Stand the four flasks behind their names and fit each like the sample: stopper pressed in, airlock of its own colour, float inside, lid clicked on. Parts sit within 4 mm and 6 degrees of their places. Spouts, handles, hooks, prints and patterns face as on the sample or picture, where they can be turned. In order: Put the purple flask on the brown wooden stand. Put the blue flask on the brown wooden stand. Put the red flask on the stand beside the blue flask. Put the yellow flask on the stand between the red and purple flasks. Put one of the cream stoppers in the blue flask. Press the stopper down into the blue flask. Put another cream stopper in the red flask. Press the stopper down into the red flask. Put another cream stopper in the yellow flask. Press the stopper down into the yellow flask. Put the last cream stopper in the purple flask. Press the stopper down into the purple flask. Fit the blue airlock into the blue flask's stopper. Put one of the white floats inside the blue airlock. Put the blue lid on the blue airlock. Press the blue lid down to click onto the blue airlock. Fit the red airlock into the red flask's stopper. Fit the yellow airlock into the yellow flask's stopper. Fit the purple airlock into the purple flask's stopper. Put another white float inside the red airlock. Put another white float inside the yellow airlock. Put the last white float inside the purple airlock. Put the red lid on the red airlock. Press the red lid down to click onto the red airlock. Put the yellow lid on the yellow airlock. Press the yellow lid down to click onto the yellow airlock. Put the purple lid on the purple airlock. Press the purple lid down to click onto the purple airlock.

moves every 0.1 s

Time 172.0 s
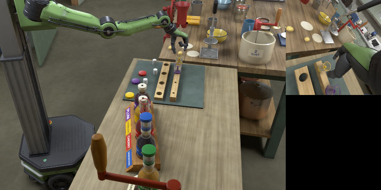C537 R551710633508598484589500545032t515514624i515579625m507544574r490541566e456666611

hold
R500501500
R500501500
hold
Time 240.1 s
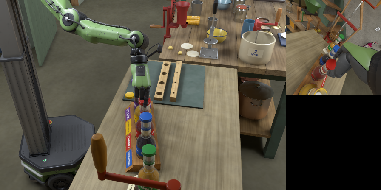C537 R502683484500600500507500400029t515517624i515576625m506545563r490543556e433629541

R500489500500502500500t500495500i500506500m500499503r500499502
R500488500i500504500m500499506r500499505
R500489501500502500500t500503500i500496500m500499511r500497510
R500491506500502500500t501515499i501486499m500500507r500498507
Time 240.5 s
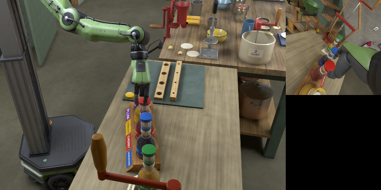C537 R502678484500600500504500400033t515513624i515580625m506543569r490541561e433628540

R500493511500502500500t500504500i500497500m500500505r500499505
R500497514500502500500t501511498i501489498m500500501r500500501
R500499514t500496500i500504500m500500501r500500501
R500500511t500496501
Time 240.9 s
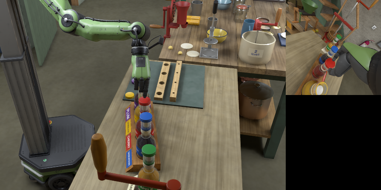C537 R502677489500600500501500400017t516524623i516569624m506543574r490540566e431630541

R500500507
R500502504
R500503502
R500505501
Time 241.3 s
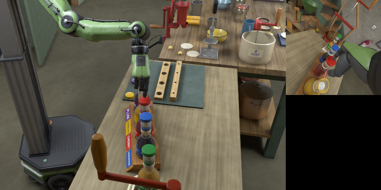C537 R502677491500600500501500400027t515518625i515575625m506544574r490540566e431632541

R499507500500499500500
R499512500500498500500
R500515499500498500500
R500517499500497500500
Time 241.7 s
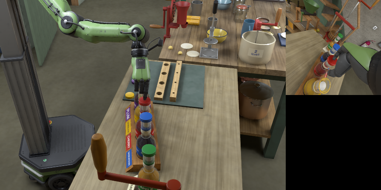C537 R502680491501600499503499400026t515518625i515575625m506544574r490540566e430632541

R500522499501497501500
R500523500
Ri500501502
hold
